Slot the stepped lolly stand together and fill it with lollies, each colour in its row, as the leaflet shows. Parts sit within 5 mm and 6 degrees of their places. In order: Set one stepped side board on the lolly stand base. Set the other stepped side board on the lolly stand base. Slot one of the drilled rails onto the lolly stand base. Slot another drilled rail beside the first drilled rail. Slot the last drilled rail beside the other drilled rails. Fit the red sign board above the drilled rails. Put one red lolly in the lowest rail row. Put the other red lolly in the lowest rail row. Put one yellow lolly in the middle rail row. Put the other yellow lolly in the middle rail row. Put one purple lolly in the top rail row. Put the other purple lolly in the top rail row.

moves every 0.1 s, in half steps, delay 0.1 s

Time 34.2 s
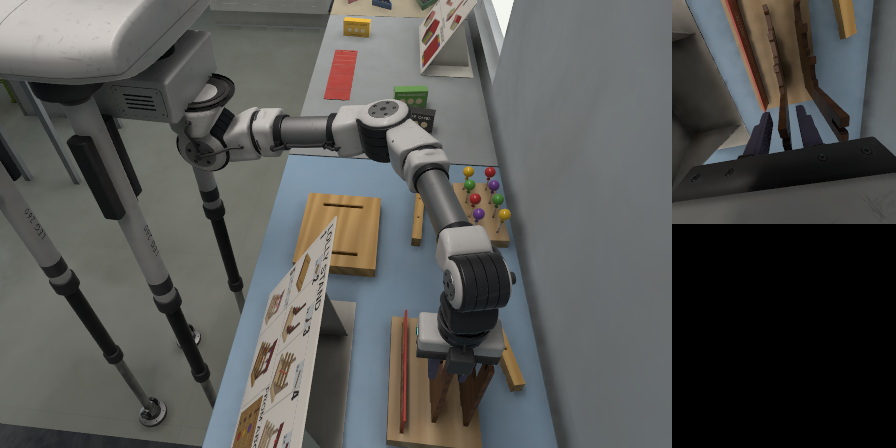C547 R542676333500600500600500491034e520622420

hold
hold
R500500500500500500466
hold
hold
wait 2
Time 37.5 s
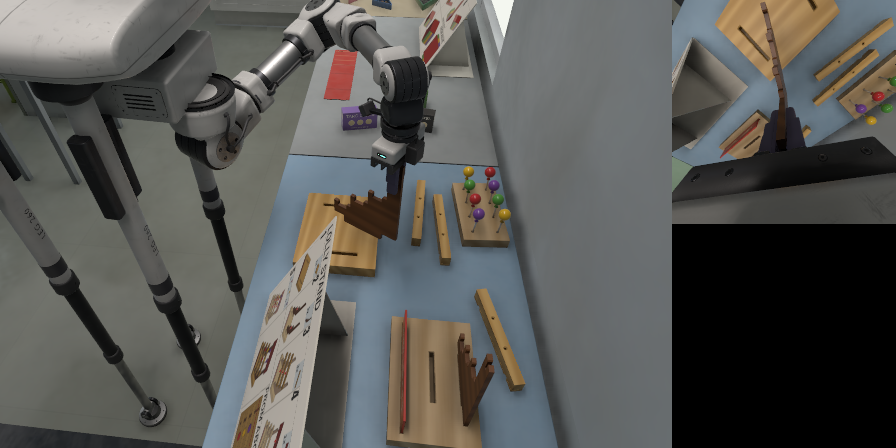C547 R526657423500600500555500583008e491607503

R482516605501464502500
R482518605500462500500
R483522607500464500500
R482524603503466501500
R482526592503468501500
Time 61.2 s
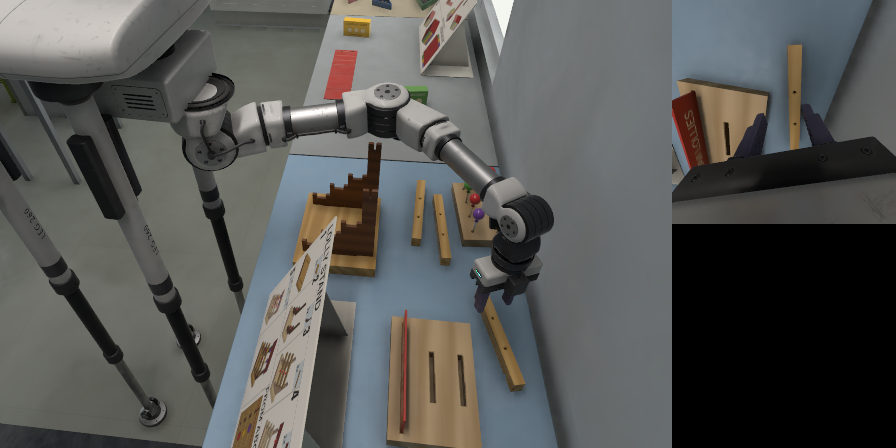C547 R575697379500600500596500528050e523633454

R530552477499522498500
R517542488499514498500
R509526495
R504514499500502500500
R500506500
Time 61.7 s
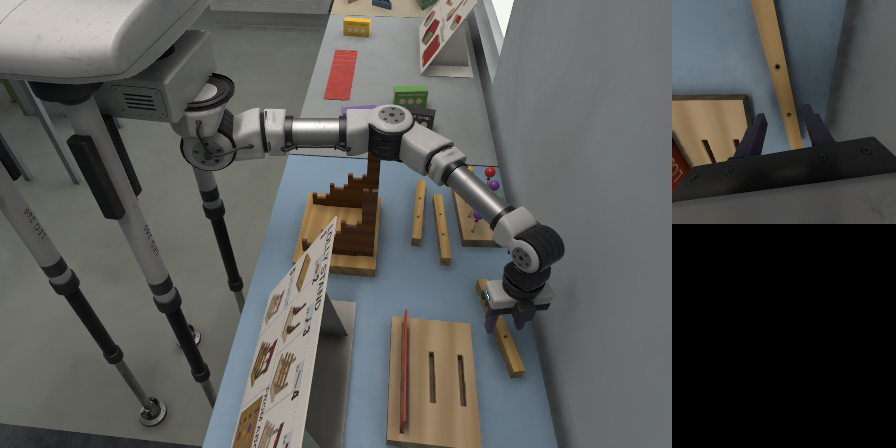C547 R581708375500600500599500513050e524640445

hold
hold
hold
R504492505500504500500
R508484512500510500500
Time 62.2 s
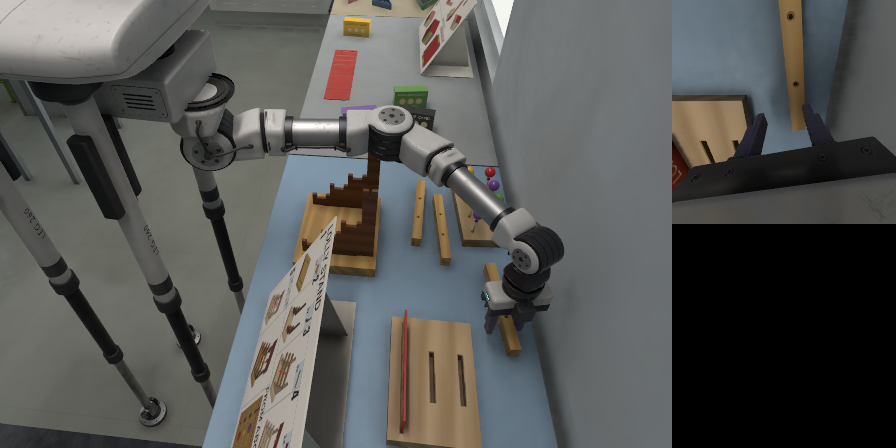C547 R581708375500600500599500513050e524640445

R518482528498514501500
R523488537498514501500
R518504528501510502500
R508516510
R503518501
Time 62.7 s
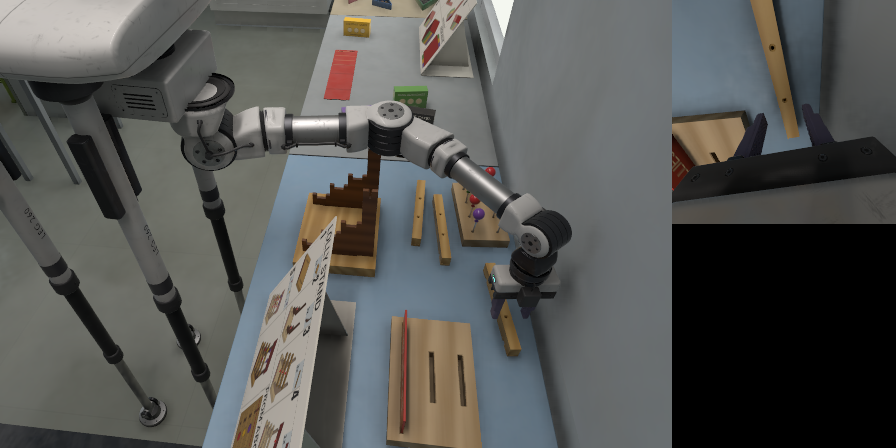C547 R585706381499600499600501503050e524639448

R502510499
R500504500
R500502500
hold
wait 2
R498518494
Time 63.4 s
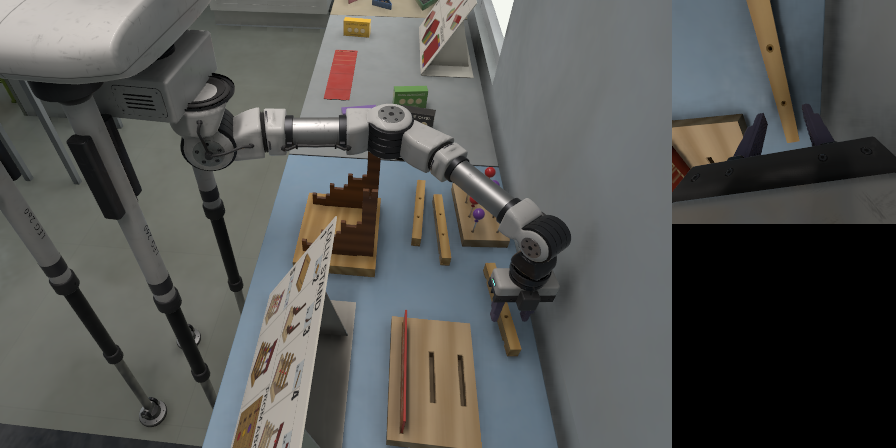C547 R585708381499600500600501503050e524640447

R499536490499502498500
R499544492
R501538496
R502524499
hold
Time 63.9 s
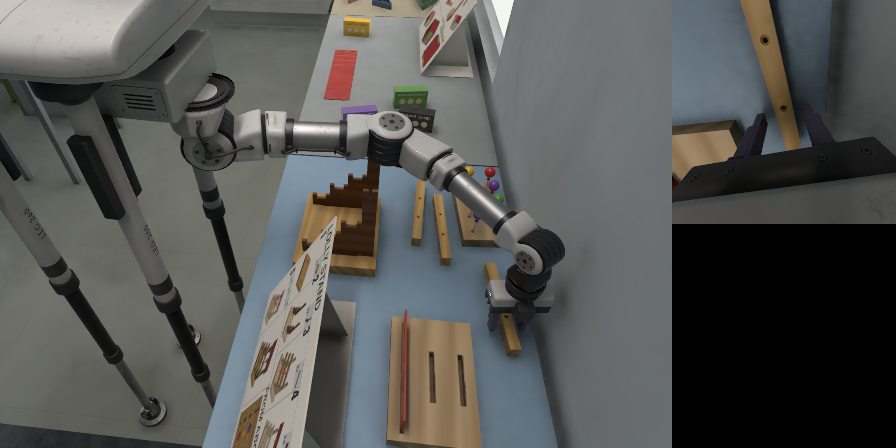C547 R585716380500600499600500502050e524644445

hold
R498500501500500500460
R500500500500500500460
R500500500500500500460
hold
hold
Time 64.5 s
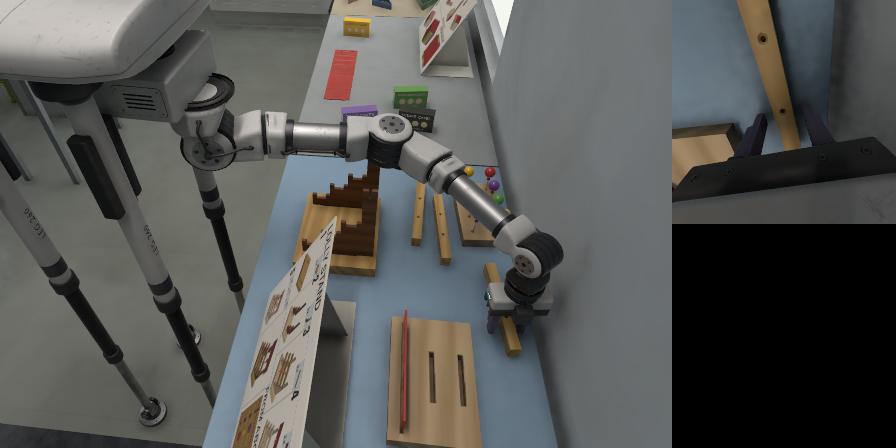C547 R585717380500600499600500502050e524645445

R500500500500500500464
R500500500
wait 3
R500484500
R500464500
R500442500
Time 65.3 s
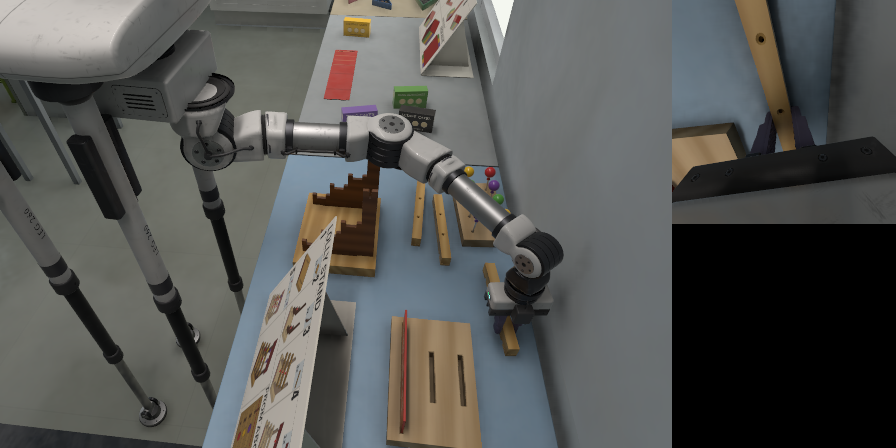C547 R585717380500600499600500502022e524645445

R500434500
R500440500
R498458501
R500478500
R500492500
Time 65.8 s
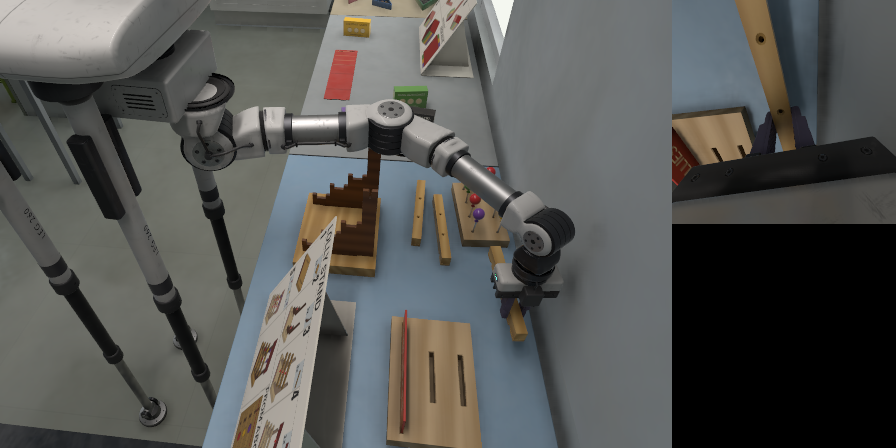C547 R585703380500600499600500502022e524637447

hold
hold
B496500500
B484499500
B468498500
B454497500
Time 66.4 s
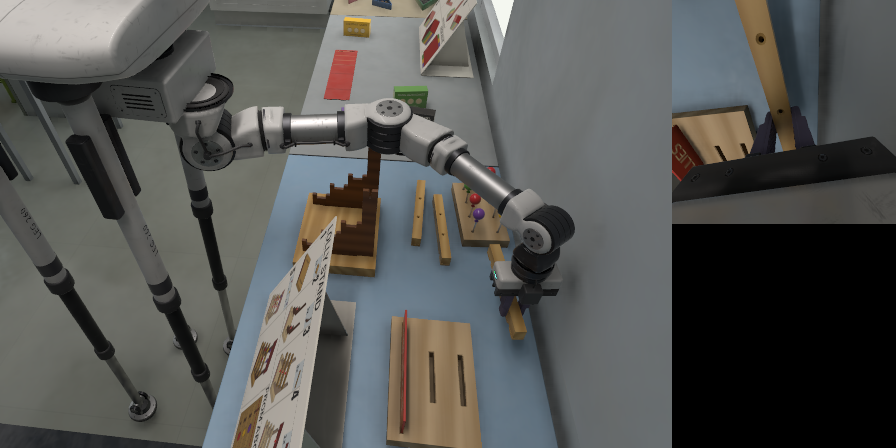C547 R583702380499600499600501502022e522637447

B448496500
B451496500
B462497500
B477498500
hold
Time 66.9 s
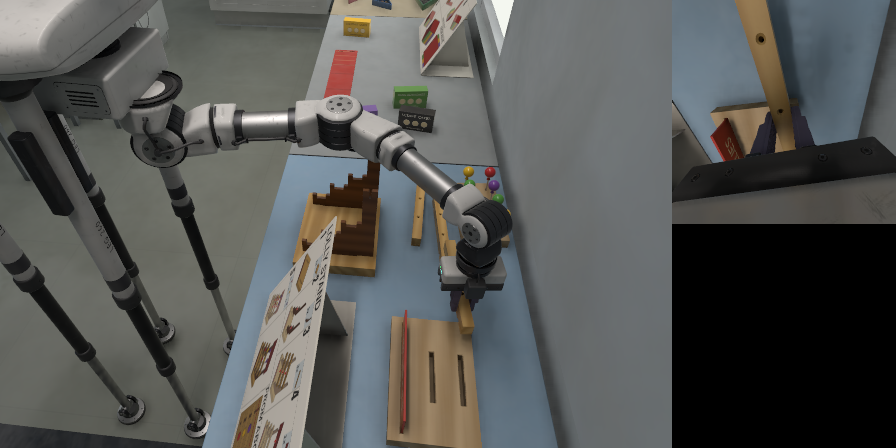C547 R558701382500600499600500502022e498637449

hold
hold
hold
hold
hold
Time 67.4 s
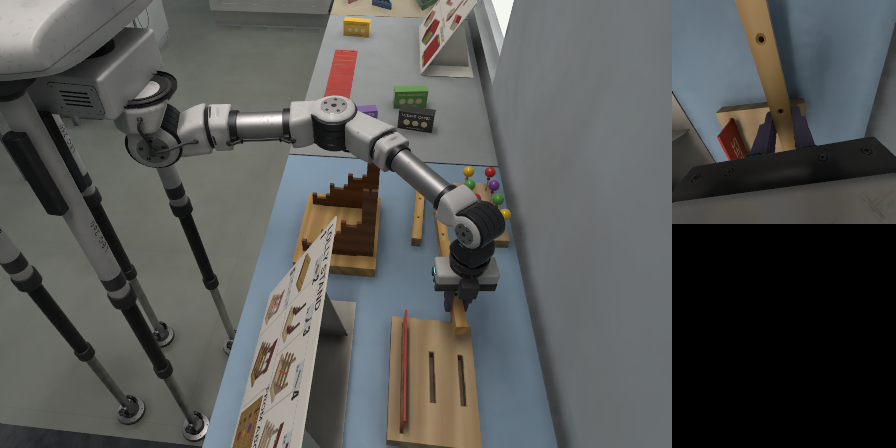C547 R557701382500600499600500502022e496637449

hold
hold
hold
R498478501
R498456501
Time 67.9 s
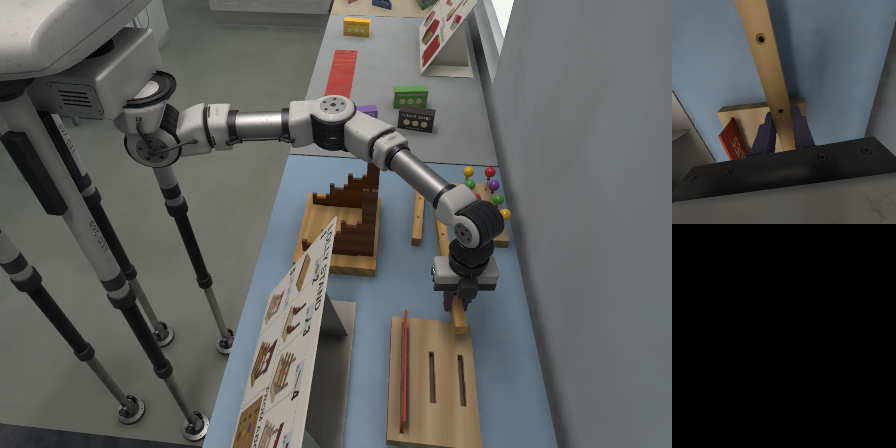C547 R557701382500600499600500502022e496637449

R493426504
R486410509
R475400519500502500500
R463402527
R449410538501504502500
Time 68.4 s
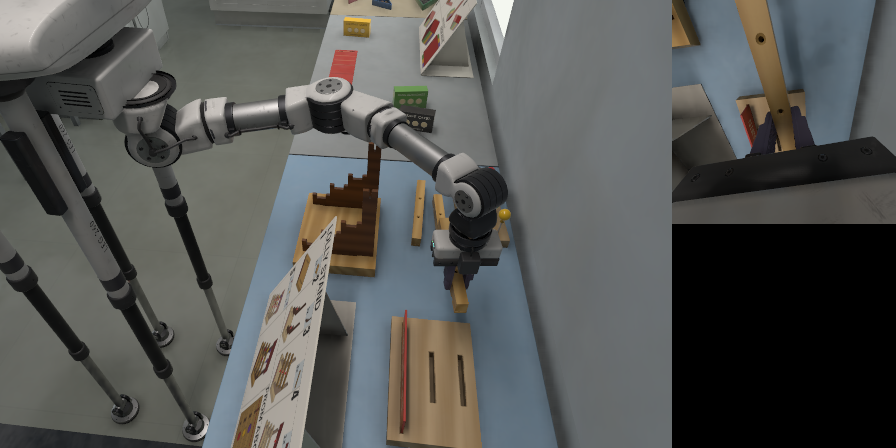C547 R554682384500600499600500501022e495627453

R437420546501506502500
R433426552501506502500
R432428554501506502500
R427438558501506502500
R421450560
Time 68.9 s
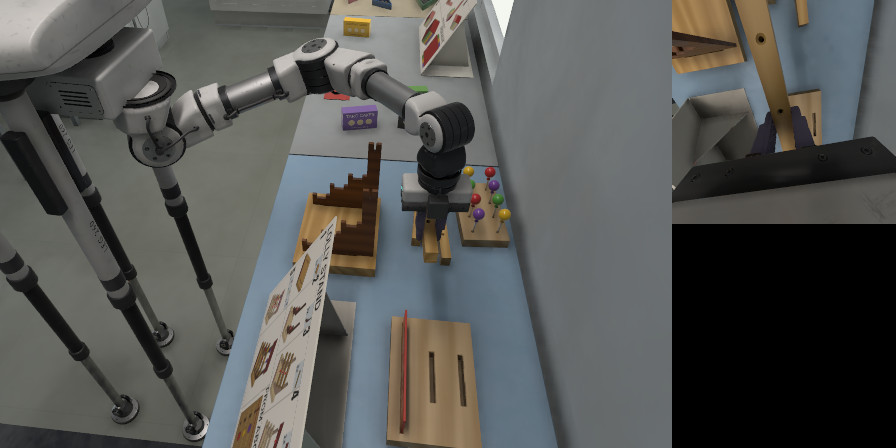C547 R540663394500600499600500497022e488615470

R415462562501504502500
R411470561
R409480562501502502500
R409488564501502502500
R408502564501502502500
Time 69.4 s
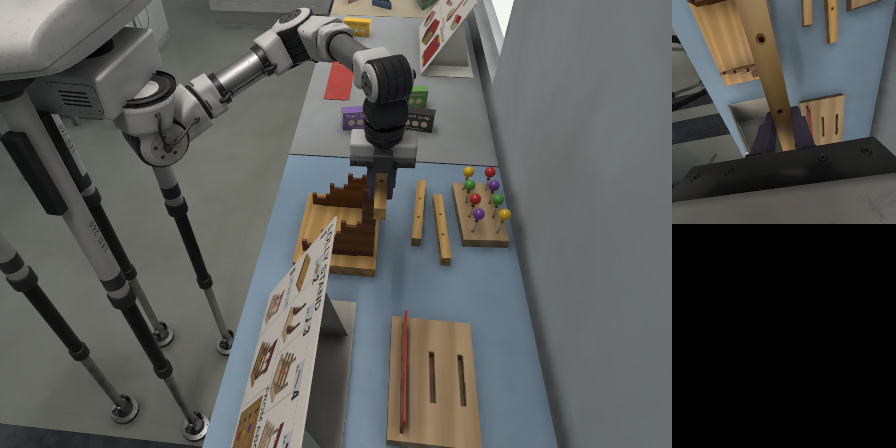C547 R516651411501600499600499494022e476609491

R409516562501502502500
R414536558501502502500
R421556554
R433576545
R445588537501502502500
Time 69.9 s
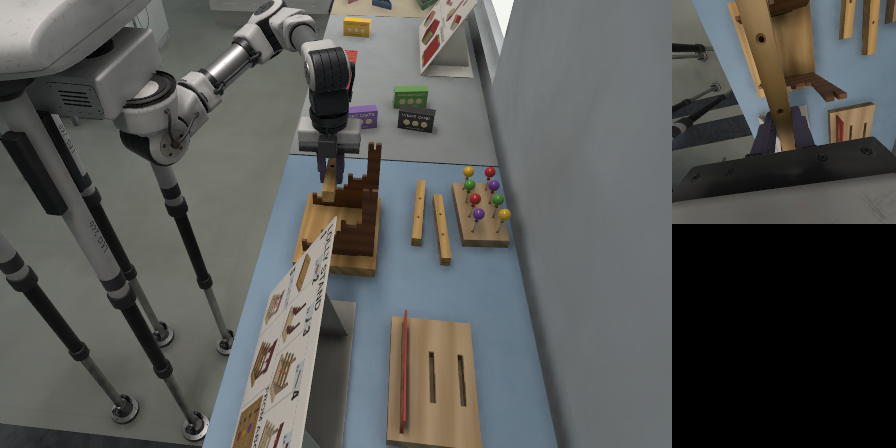C547 R493657427501600499600499492022e461614510

R461598528
R473604520
R481602513
R488592508
R495576504
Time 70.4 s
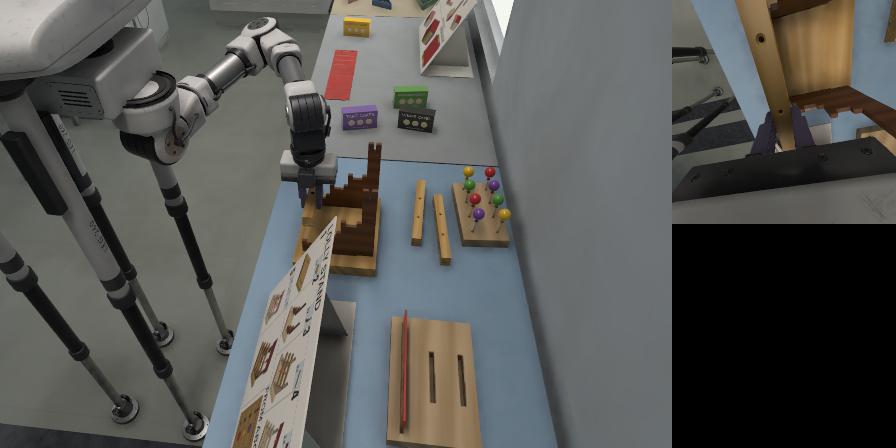C547 R483683433500600499600500491022e453627519

R499562503
R500540500e503526501
R500518500
R500506500
hold
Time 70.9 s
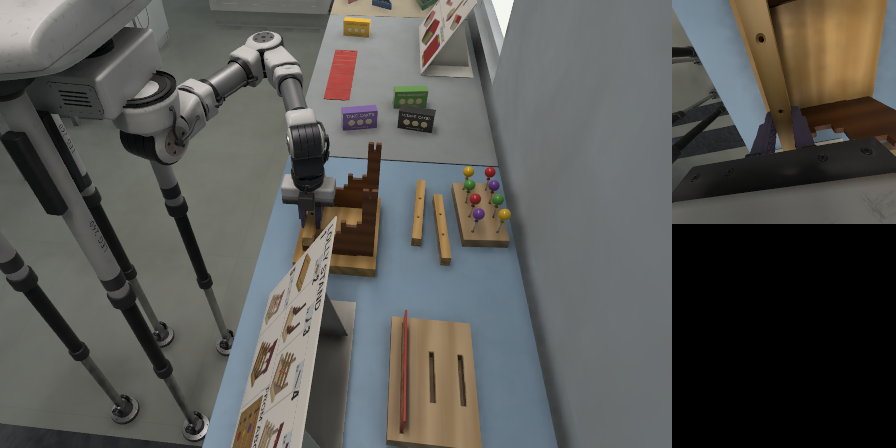C547 R482697434500600499600500491022e453635520

R500500500
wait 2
R500502500
R504504499
R506508498
R504510499
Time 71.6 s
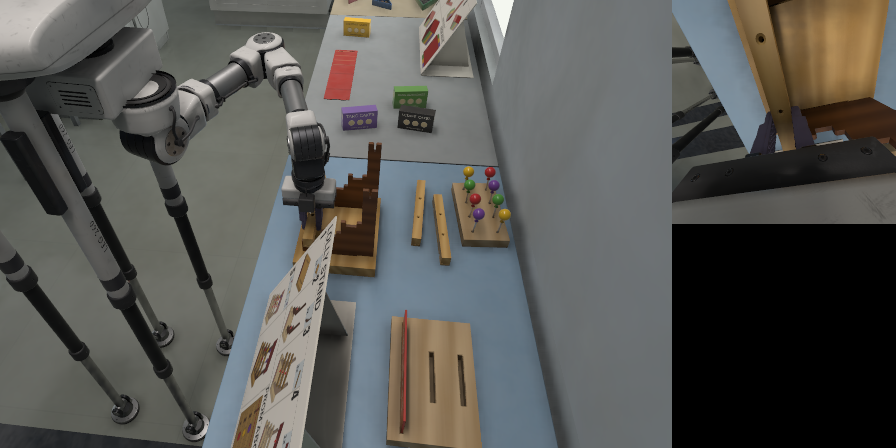C547 R483698434500600499600500491022e453635519

R502510499
R500510500
R500512500
R500512500
R501510502
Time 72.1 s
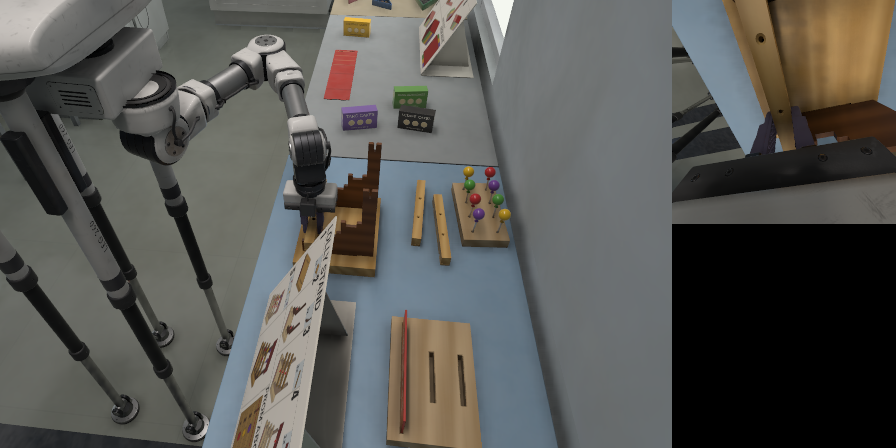C547 R483701433500600499600500491022e454637519

R501510502
R500512500
R500512500
R500508500
R500504500
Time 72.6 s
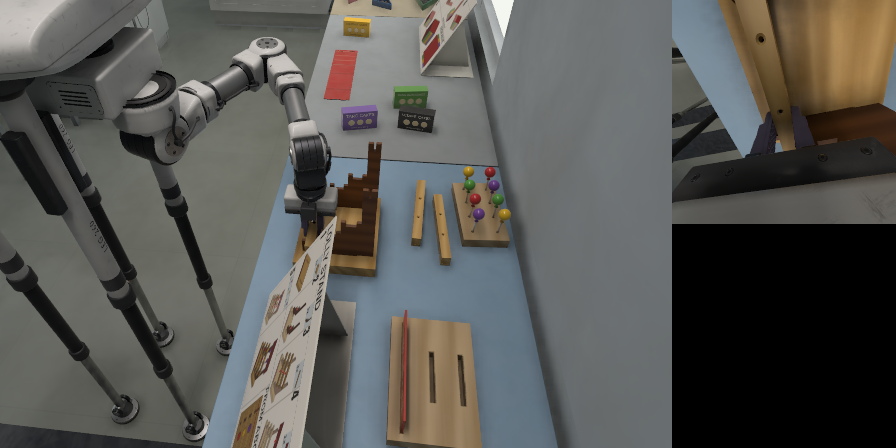C547 R483704434500600499600500491022e454638519

hold
hold
R500500500500500500529
hold
hold
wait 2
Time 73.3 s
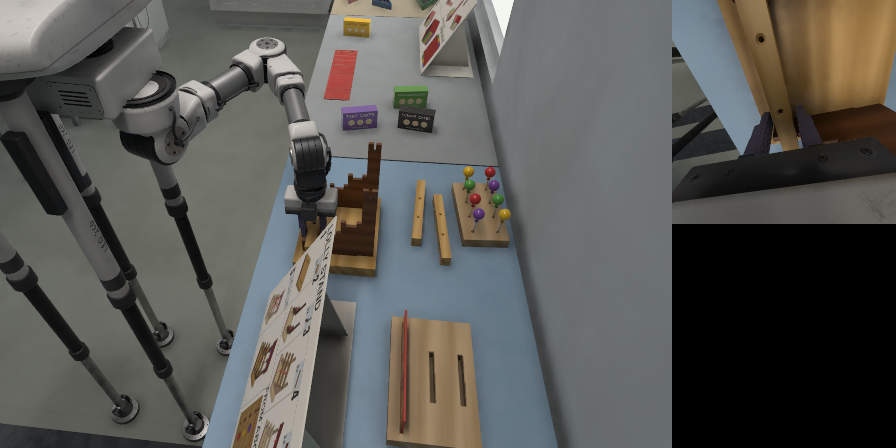C547 R483704434500600499600500491040e454638519

hold
R500492500
R498474501
R508452504
R528434510500502500500
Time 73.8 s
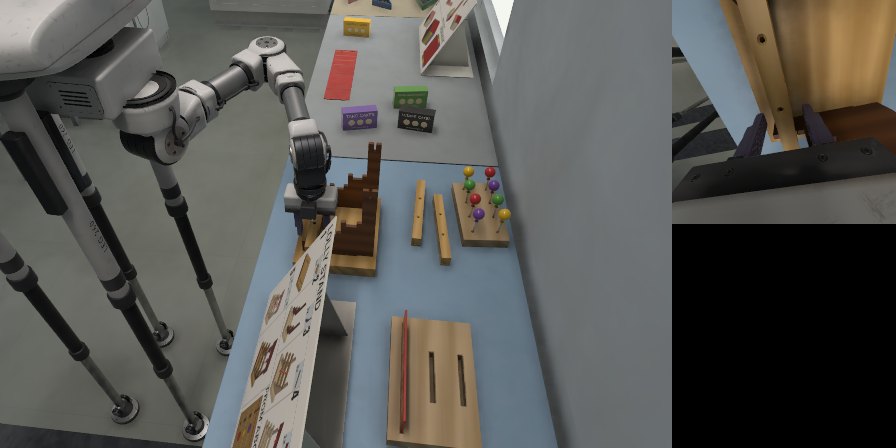C547 R483703434500600499600500491051e454637519

R553432514500504500500
R579444516500504500500
R596458517500504500500
R602468521500504500500
R600468528502504499500e527496480
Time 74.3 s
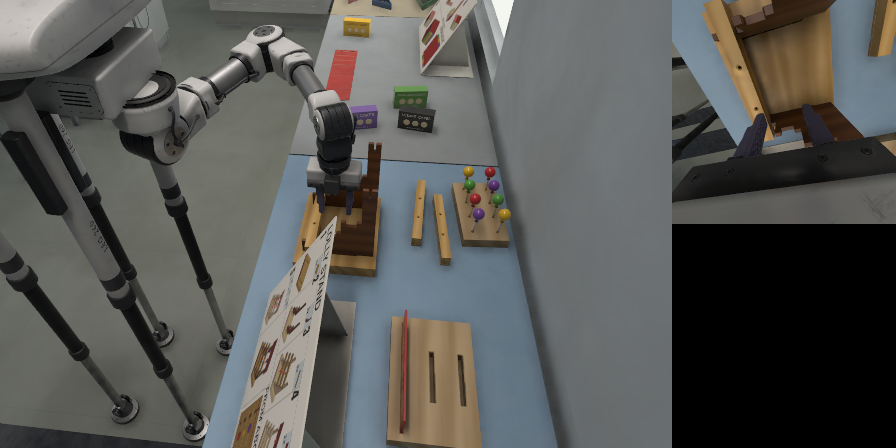C547 R499687437500600499599500488051e456630517

R595464538
R590460544
R590460550500502500500
R589464553
R588476557
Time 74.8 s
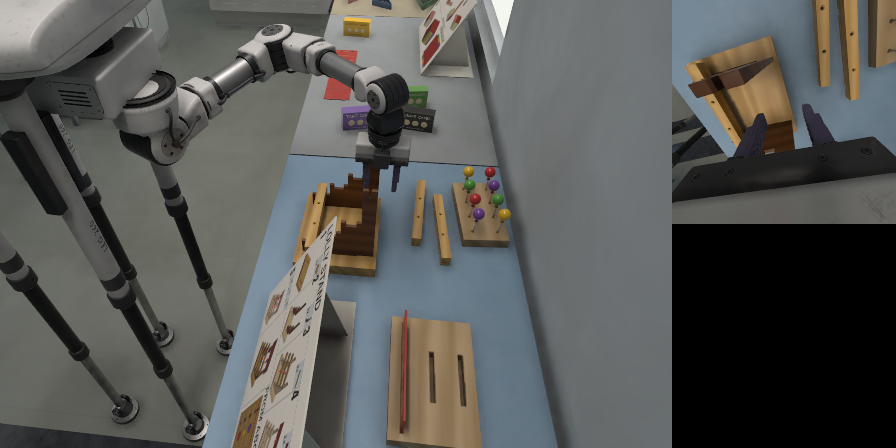C547 R524677447499600499599501486051e462627512

R586498556501502497500
R579532554
R566564546
R547588535
R530598522
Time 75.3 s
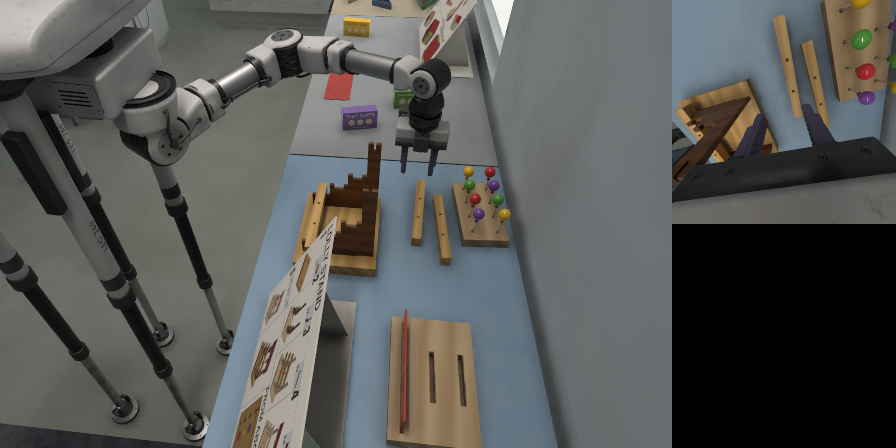C547 R545681461499600499599501485051e468630508

R517598513
R508588506
R503572503
R503550501
R500528500
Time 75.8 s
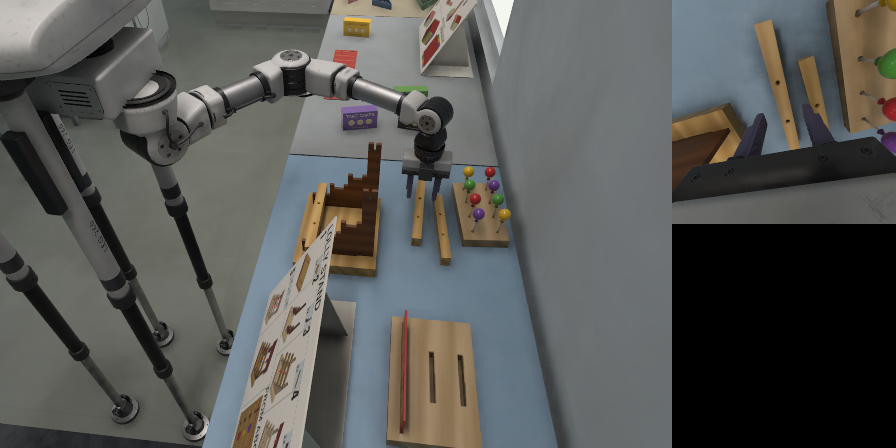C547 R549704465499600499599501485051e470641507

R500514500
R500506500
R500502500
hold
hold
R498518501
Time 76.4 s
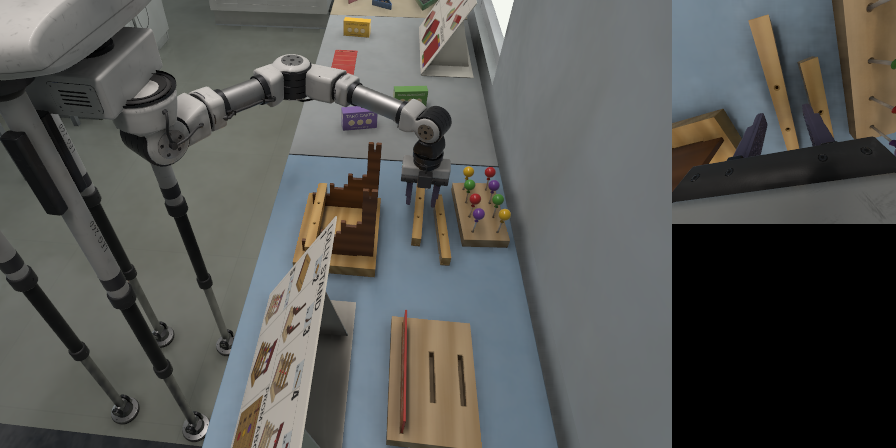C547 R549708465500600499599500485051e470643507

R498536501
R498544501501502502500
R500538500
R500524500500500500500
hold
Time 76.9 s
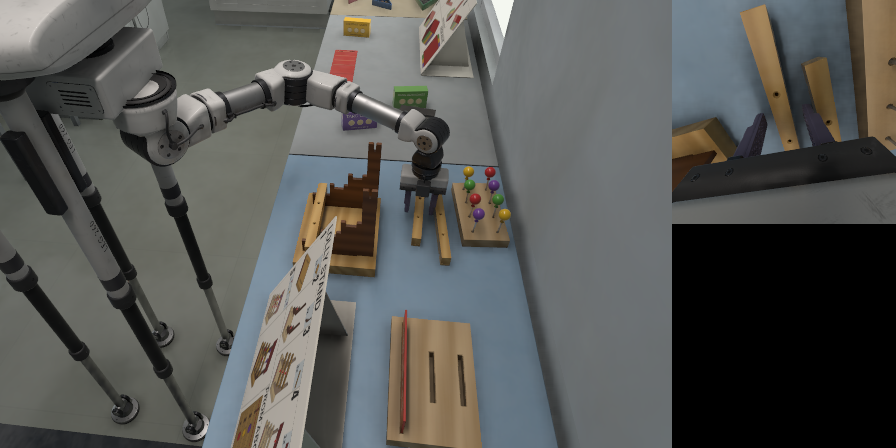C547 R549716465499600500599501484051e470647506

hold
R500500500500500500460
R500500500500500500460
R500500500500500500460
hold
R500500500500500500460
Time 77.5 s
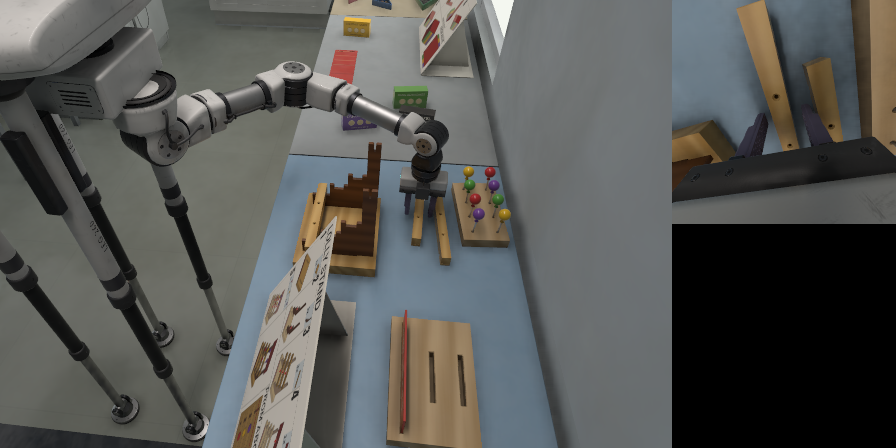C547 R549717465499600499599501484041e470647506

R500500500500500500467
hold
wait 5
R500476500
R499450498
R497424499
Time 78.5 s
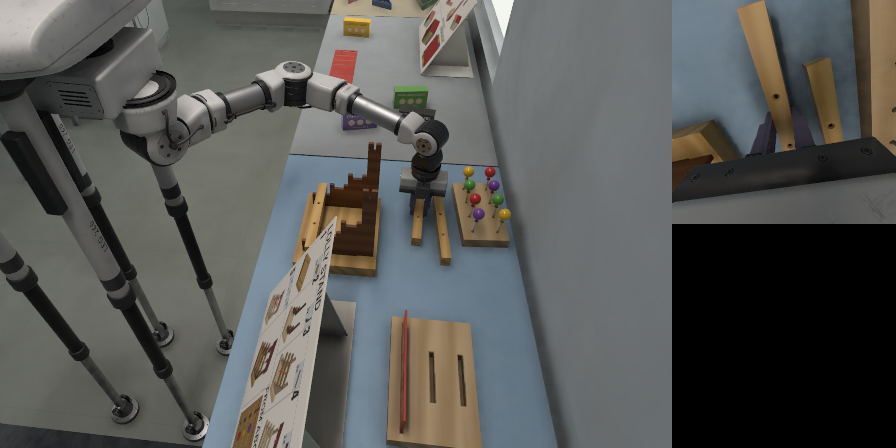C547 R549716465499600499599501484022e470646506

R496412499
R495400497e497458503
R492392496
R490390495
R486390496
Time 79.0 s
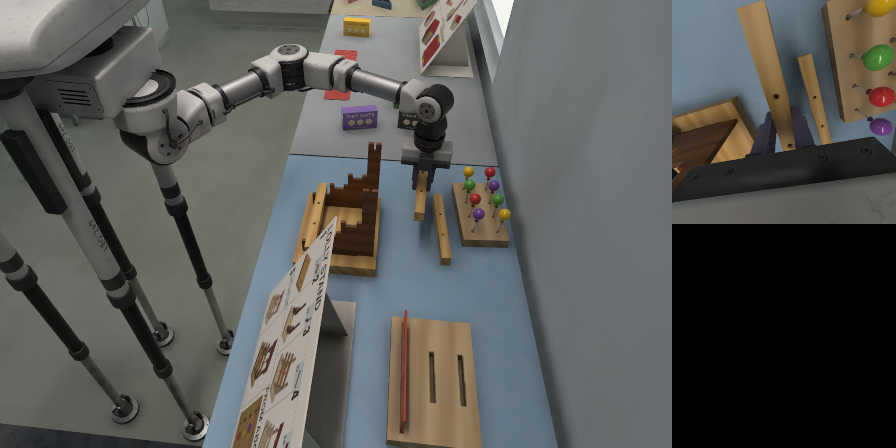C547 R548692464499600499599500484022e469635507

R481390494
R473392490
R461400485500498500500
R448408482
R429428475500498500500
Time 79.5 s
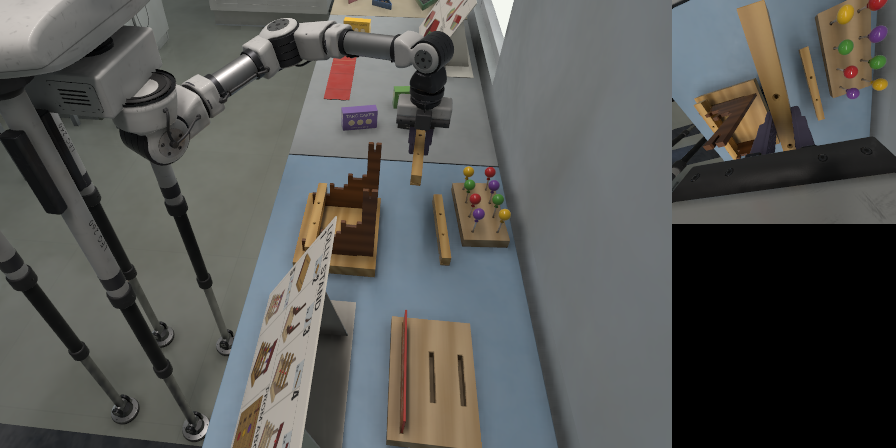C547 R542664462500600500599500485022e466621508

R412450468500496500500
R402466465
R399474464499496503500
R399492464499494503500
R399516464
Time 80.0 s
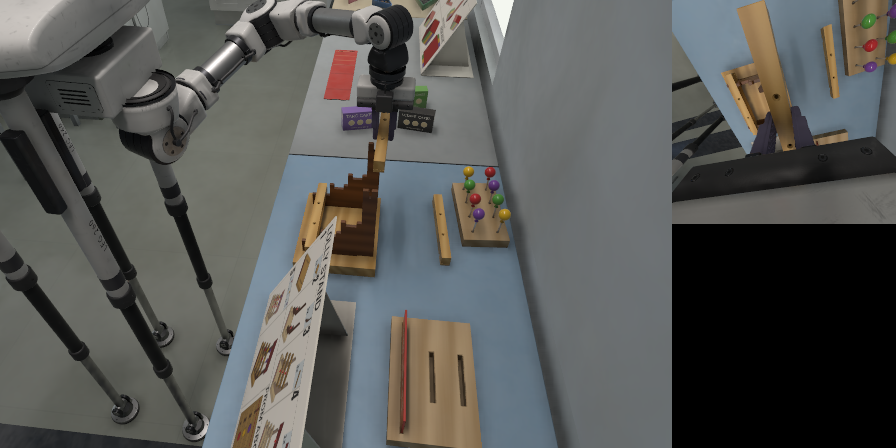C547 R519650454500600500599500488022e455613514

R412548468
R430574475499498503500
R452594482
R466604488
R479602492
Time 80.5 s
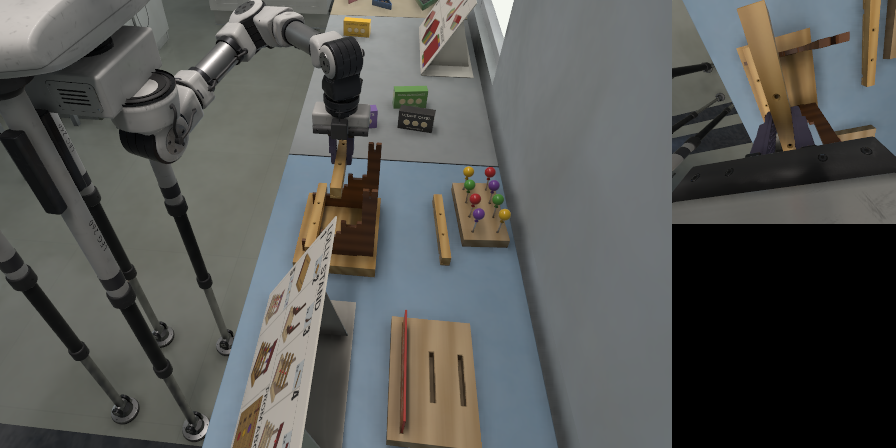C547 R500661447500600500600500490022e448618520

R488596496
R495578497
R498558501
R500534500
R500518500
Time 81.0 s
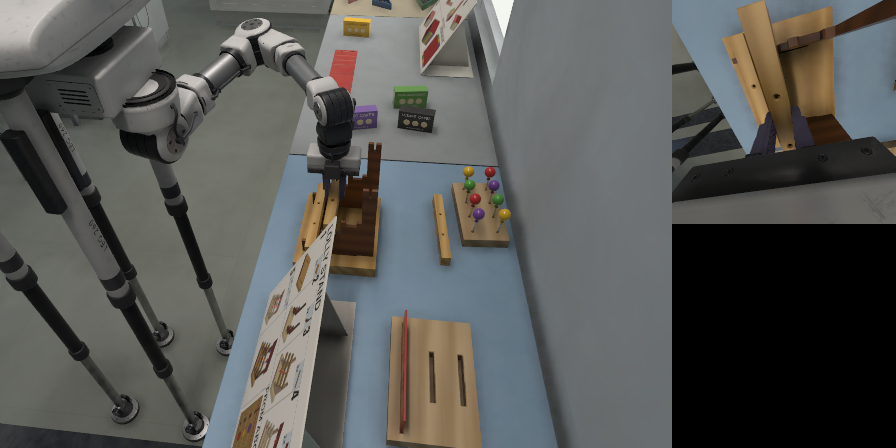C547 R496686445499600499600501490022e448628522

R500508500
hold
hold
hold
R500502500
R502506499
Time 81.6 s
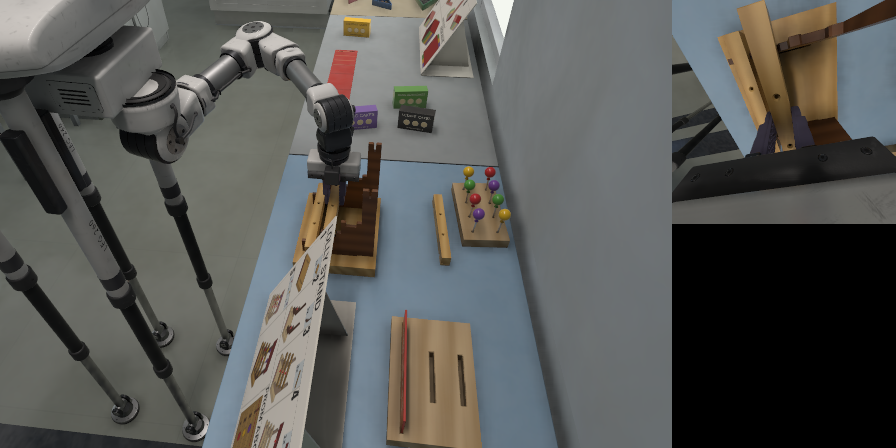C547 R496689445499600499600501490022e448630522

R502510499
R502512499
R500512500
R500510500
R500510500
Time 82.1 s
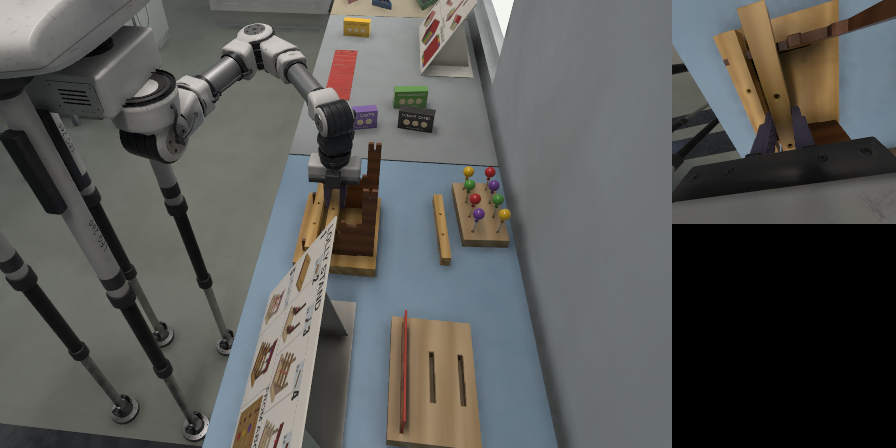C547 R496692445499600499600501490022e448631522

R500510500
R500510500
R500510500
R500512500
R500512500
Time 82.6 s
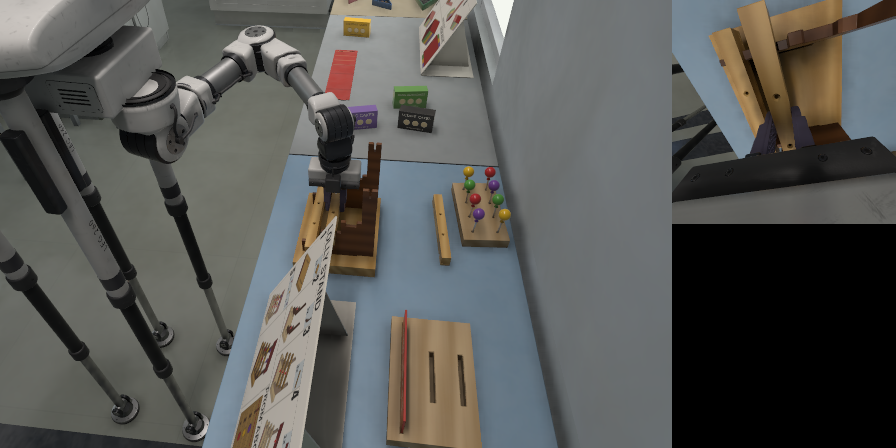C547 R496694445499600499600501490022e449632522

R500508500
hold
hold
R500502500500500500529
hold
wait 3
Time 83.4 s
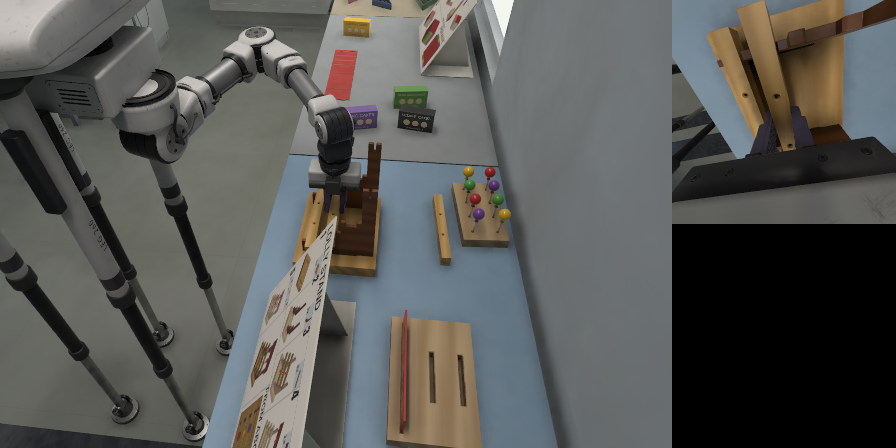C547 R496696445499600499600501490026e449633522

hold
hold
hold
R500490500
R500472500
R500446500
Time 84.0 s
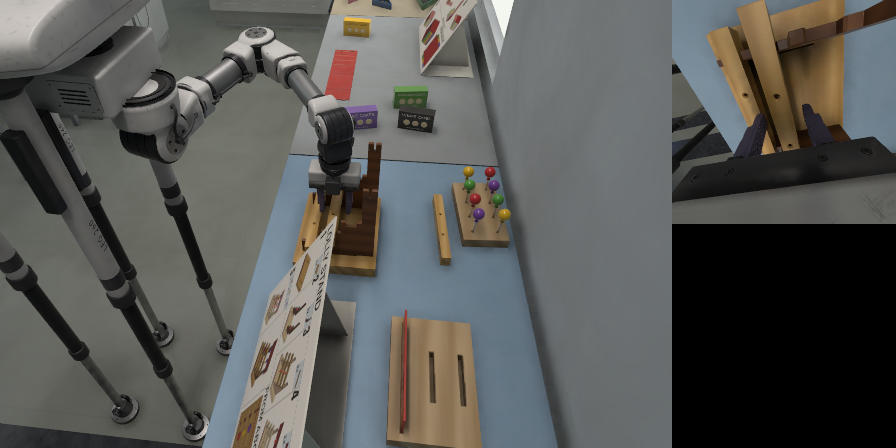C547 R496695445499600499600501490051e448633522

R498422501
R498406501
R500398500
R499396498
R499400498
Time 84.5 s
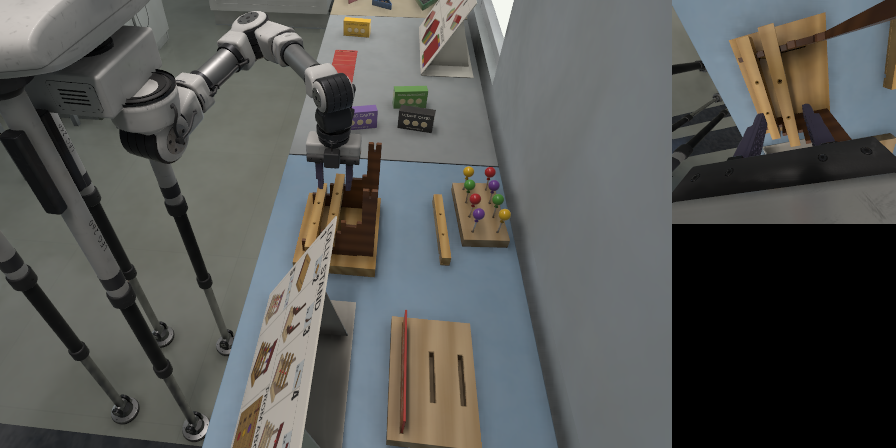C547 R496675446500600499600500490051e447622521

R497416499
R500438500
R500464500
R500486500
R500498500
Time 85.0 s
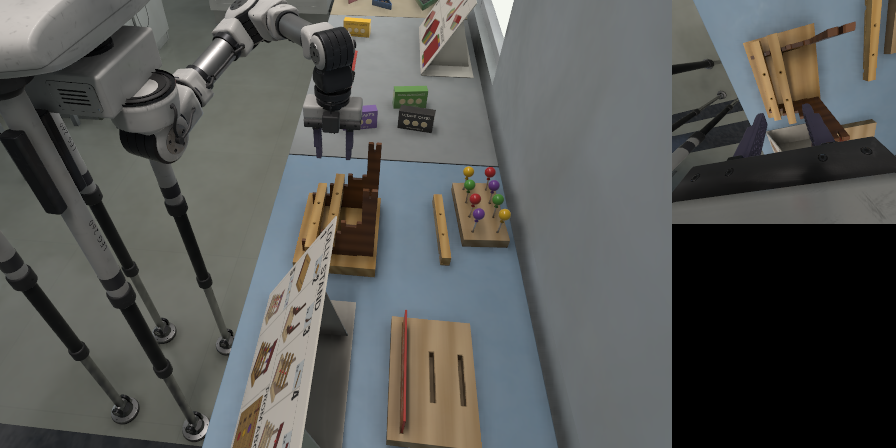C547 R496655445500600499600500490051e447613519

hold
hold
R500500500 B501502500
B501509500
B502518500
B503527500
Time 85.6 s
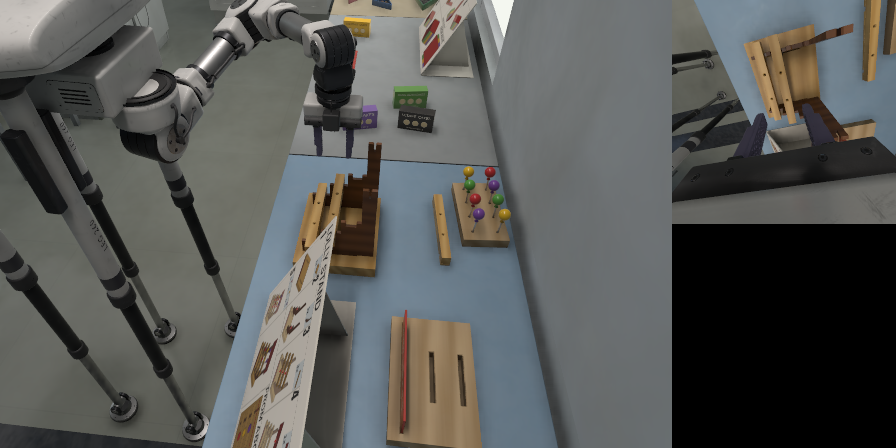C547 R496655446499600500600501490051e447613520

B504533500
B504536500
B504535500
B504532500
B503525500
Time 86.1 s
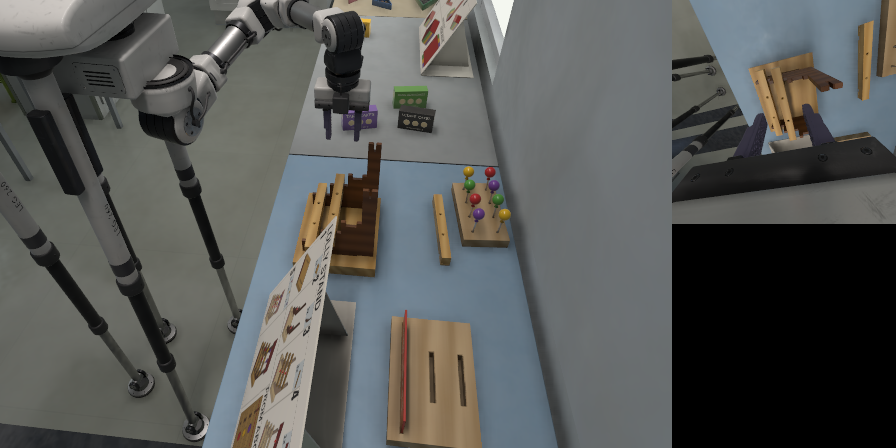C547 R501655463499600499600501490051e452613536

B502516500
B501507500
hold
hold
hold
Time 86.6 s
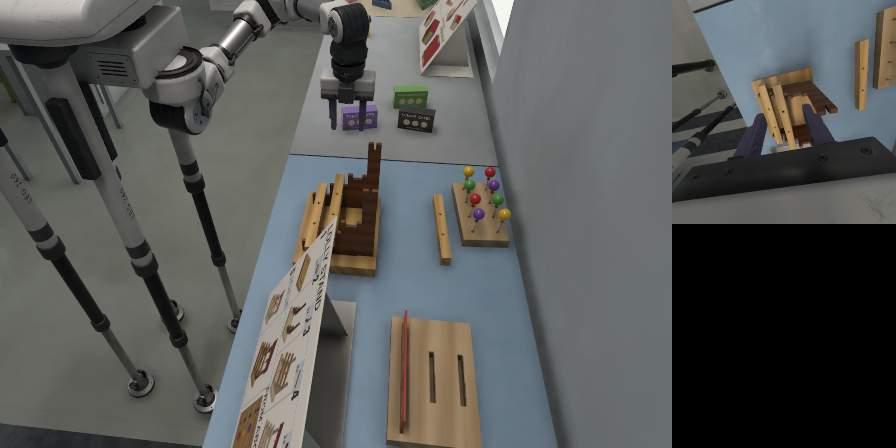C547 R503655470499600499600501490051e454613544

hold
hold
R516508505
R537518511
R562532515500498500500
